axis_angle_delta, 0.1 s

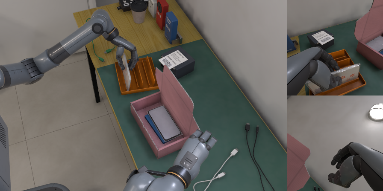R 688 -168 1026, 57 47 -67, 57 36 74, 22, tips 17 27 123, 25 66 125, 6 66 124, -14 66 121. L 599 345 844, -16 -49 -86, -99 8 14, 16, tips 17 -31 123, 25 -63 125, 6 -63 124, -14 -59 121. Base. Camera 401 -571 1861, 17 58 -79, 96 -28 0

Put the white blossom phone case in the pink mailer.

right position: 0.0 0.0 0.0; gripper: 2.2; thumb: 0.0 0.0 0.0; index: 0.0 -0.1 0.0; middle: 0.0 0.1 0.0; ring: 0.0 0.0 0.0
left position: 0.0 0.0 -0.4; gripper: 0.9; thumb: 0.0 -0.3 0.0; index: 0.0 0.5 0.0; middle: 0.0 0.5 0.0; ring: 0.1 0.6 0.0
base: 0.0 0.0 0.0
